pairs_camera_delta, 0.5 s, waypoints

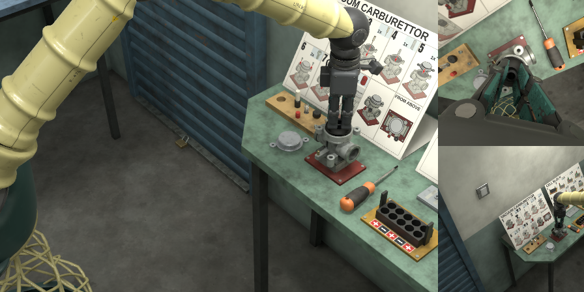R 274 -64 1445, 5 76 65, -12 65 -75, 19. Camera 1051, -5 -76 -65

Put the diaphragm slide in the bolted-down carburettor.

position x=+0 y=+8 z=+7 grip=-18
